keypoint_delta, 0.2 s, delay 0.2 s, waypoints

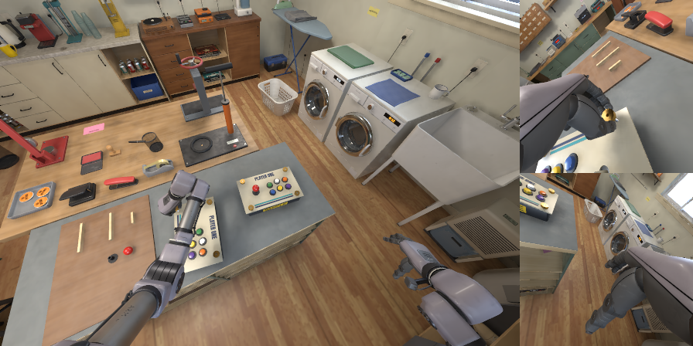R 459 661 81, 0 100 0, 20 0 98, 96, tips 15 -12 123, 26 105 124, 5 106 125, -16 106 122, -40 102 103. L -390 758 297, -1 100 0, 92 0 39, 18, tips 14 -30 124, 22 -63 126, 5 -63 125, -12 -43 55, -28 -40 51. Base. Head 11 57. Camera 855, 0 84 54, 100 0 0

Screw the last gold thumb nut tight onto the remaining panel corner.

R500501499 L499503500486500494512500505t503478492i499513496m500509496r500501501l500501501 B500500500 E499500
